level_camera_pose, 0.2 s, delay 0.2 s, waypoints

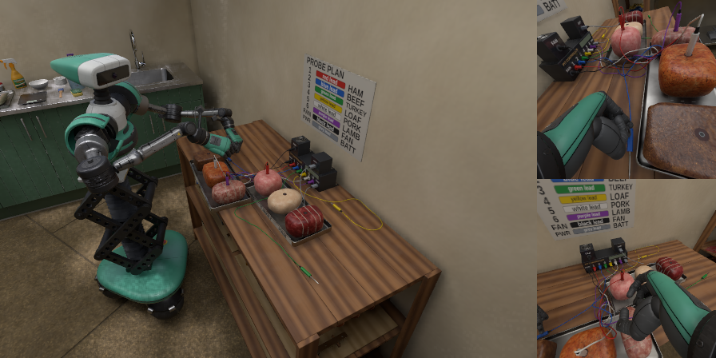R -176 666 1152, 10 81 58, 98 3 -22, 11, tips 17 28 107, 17 66 108, 7 43 74, -10 40 66, -22 39 59. L -208 862 1453, -28 92 -26, -81 -8 57, 0, tips 21 -44 80, 17 -48 125, 6 -43 74, -10 -40 66, -22 -38 60. Base. Camera 905, 0 57 82, 100 0 0
R456667538510581558598503478011t500500500i500500500m500500500r500500500l500500500 L448715613472592474419492557000t500500500i500500500m500500500r500500500l500500500 B500500500

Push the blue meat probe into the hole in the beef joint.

R456667538510581557598503479012i500500499r500500499l501501500 L445719613473592473418492557000i500499500
